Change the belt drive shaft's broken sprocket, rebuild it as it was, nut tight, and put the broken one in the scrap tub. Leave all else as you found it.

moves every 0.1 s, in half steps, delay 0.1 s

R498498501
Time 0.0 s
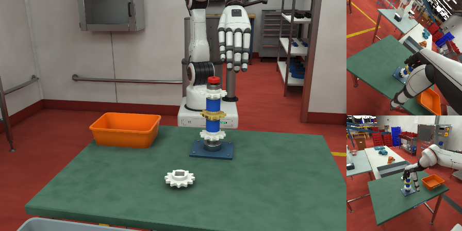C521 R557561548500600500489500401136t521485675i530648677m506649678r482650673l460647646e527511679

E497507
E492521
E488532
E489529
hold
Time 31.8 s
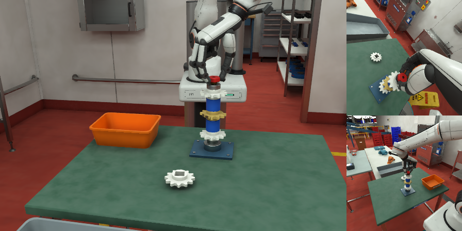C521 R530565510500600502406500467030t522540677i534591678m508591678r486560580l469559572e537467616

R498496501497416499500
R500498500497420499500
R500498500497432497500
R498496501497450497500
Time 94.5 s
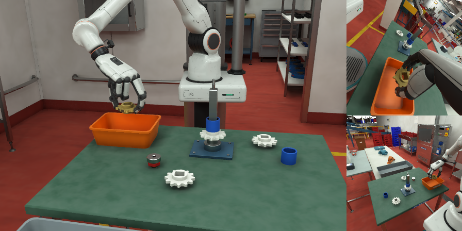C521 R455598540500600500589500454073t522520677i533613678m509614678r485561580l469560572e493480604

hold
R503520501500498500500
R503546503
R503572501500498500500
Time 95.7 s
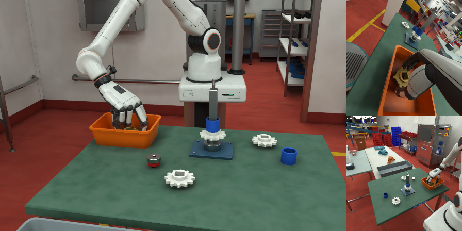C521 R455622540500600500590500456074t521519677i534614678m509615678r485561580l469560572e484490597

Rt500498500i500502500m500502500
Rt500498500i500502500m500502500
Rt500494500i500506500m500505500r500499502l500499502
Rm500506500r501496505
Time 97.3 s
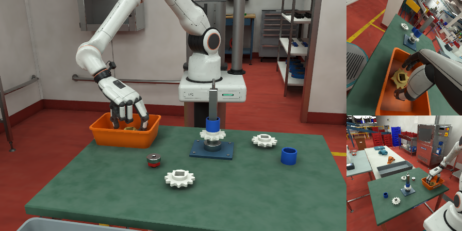C521 R455616540500600500590500456088t521512677i534621678m509621678r486557593l470556584e485488598

R507412489
R516430476
R529456451502502499500
R543482430502504499500
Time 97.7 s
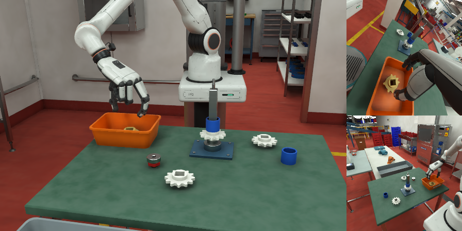C521 R457599536500600500589500455092t521510677i534623678m509623678r486557593l470556584e493481602

R549496415500506500500
R553500410
R553504408498506501500
R555508407497506499500
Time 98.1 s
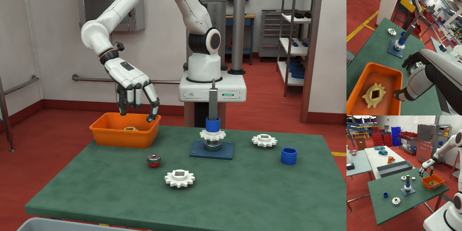C521 R466598520500600501588501453092t521510677i534623678m509623678r486557593l470556584e496482596

R555508407497506499500
R554512405496506501500
R555512407496506501500
R555512407496506499500
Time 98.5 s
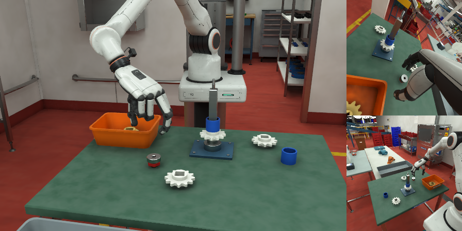C521 R479600497500600502586501448092t521510677i534623678m509623678r486557593l470556584e499487586

R555512407496506499500
R553512410496506499500
R555512407496506499500
R551514410496506501500
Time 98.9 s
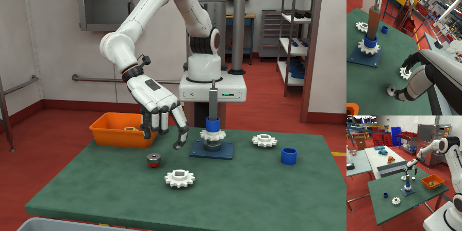C521 R491603477500600502583501445092t521510677i534623678m509623678r486557593l470556584e502495575

R546524420
R536532436496504499500
R521538462
R510538484
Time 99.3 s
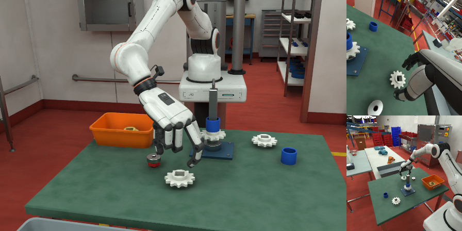C521 R499608462500600502582501442092t521510677i534623678m509623678r486557593l470556584e504505565

R503524497
hold
R501500502498500501500
hold
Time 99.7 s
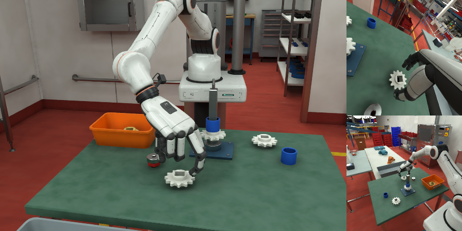C521 R501613459500600500581500442092t521510677i534623678m509623678r486557593l470556584e504509563

hold
hold
R501512502
R503526501500498500500
R503536501
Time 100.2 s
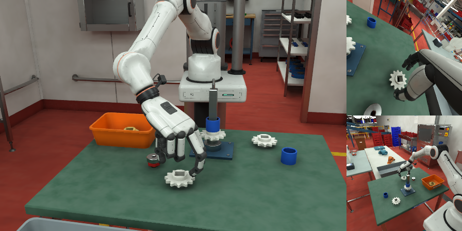C521 R501614459500600500581500442092t521510677i534623678m509623678r486557593l470556584e504509563

R502534499
R501530502
R501520502
R501508502
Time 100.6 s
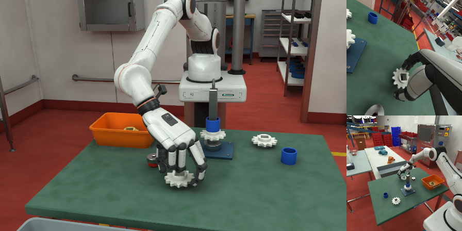C521 R501622459500600501582500443092t521510677i534623678m509623678r486557593l470556584e504513561

hold
hold
Rt500503500i500497500m500497500
Rt500505500i500495500m500495500
Rt500505500i500495500
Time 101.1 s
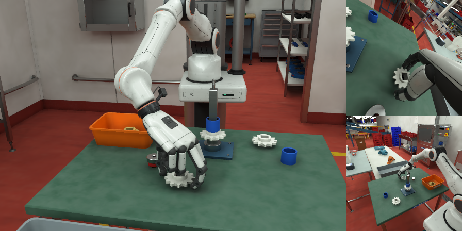C521 R501623459500600500582500443091t521510677i534622678m509623678r486557593l470556584e504513561

Rt500505500i500495500m500495500
Rt500504500i500495500m500495500
Rt500504500i500495500m500495500
Rt500504500i500495500m500495500
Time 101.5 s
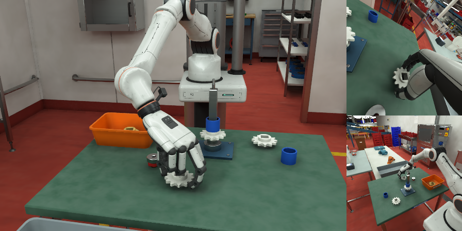C521 R501623459500600500582500443078t522516677i534615678m509616678r486557593l470556584e504513561

Ri500499500m500498500
Rt501513499i499495500m500495499r500501497l500500498
Rt501523497i499491499m499491498r500500496l500500496
Rt501526497i499488499m499489498r500500496l501500496
Rt501526496i499486498m499486497r500500496l501501496
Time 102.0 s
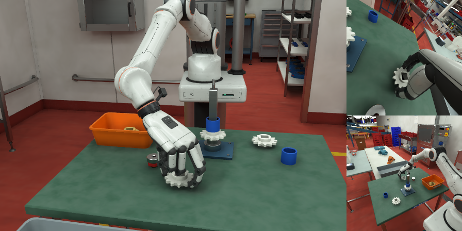C521 R501623459500600500582500443074t522519676i533613678m509614678r486557591l470556582e504513561

Ri499485498r500500496l501501496
Rm500486497r500501496
Rt501526496r500501496l500501497
Rr500501496l500501497
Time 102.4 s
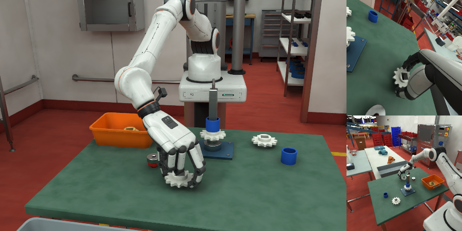C521 R501623459500600500582500443073t521519676i533613678m509613678r486557586l470557577e504513561

hold
R499494503r499501497l500501497
R499476503
R502450506
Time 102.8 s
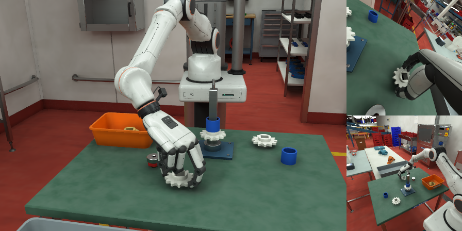C521 R501623459500600500582500443073t521519676i533612678m509613678r486558582l470558574e504513561

R509422516t502526496r500502499l500501499
R517404528500502500500
R523398541500504500500
R528404550
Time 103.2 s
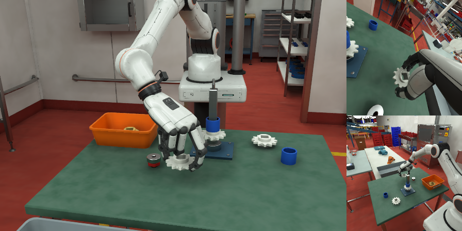C521 R502611461500600500582500442073t521519676i533612678m509613678r486560580l469559572e506503566

R530404556502504499500
R533404557r499501499
R532404555502504499500
R532404555
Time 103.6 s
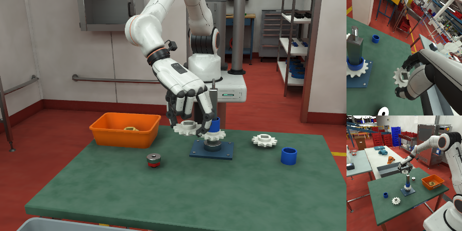C521 R509588473500600499580499440073t521519676i533612678m509613678r486560580l469560572e512486580

R531402557504504499500
R530404556504504499500
R533404557502504499500
R533410559502504499500
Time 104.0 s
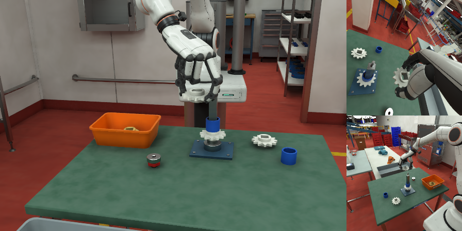C521 R516567485500600499578499437073t521519676i533612678m509613678r485561579l469560572e519475597

R539426570504504499500
R544448580504504499500
R544482580
R539510571502502499500
